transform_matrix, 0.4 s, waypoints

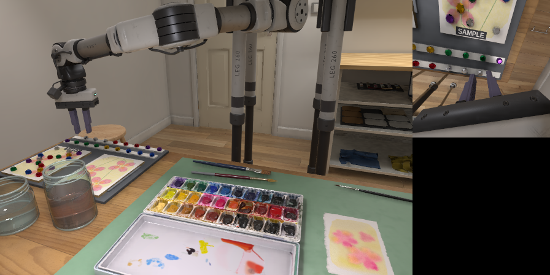R 473 -570 44, 0 0 -100, 28 -96 0, 24. Base. Camera 1180 48 350, -88 -28 -37, -29 96 -3
matrix: 0.960 0.280 -0.005 0.473 0.280 -0.960 0.003 -0.570 -0.003 -0.005 -1.000 0.044; gripper: 0.024
base: 0.000 0.000 0.000

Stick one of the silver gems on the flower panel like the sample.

matrix: 0.960 0.280 -0.005 0.470 0.280 -0.960 0.003 -0.567 -0.004 -0.004 -1.000 0.027
